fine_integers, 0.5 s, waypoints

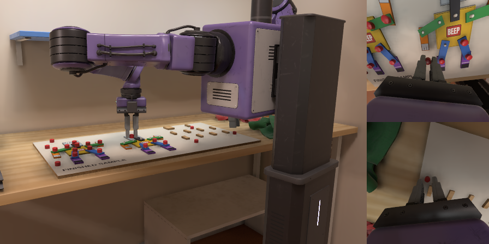R 307 -228 51, -12 -3 -99, -25 97 0, 24. L 383 230 67, 0 1 -100, -50 -86 -1, 15. Base. Camera -518 834 321, 72 -67 -19, -68 -73 1
30662,-22816,5132,3843,-29964,193,2371,38312,22972,6695,-30259,8154,73,1496,0,0,0

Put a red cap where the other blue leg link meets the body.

30696,-22839,4949,3802,-29950,164,2371,39589,17731,6002,-30338,8172,-24,0,2,0,-1
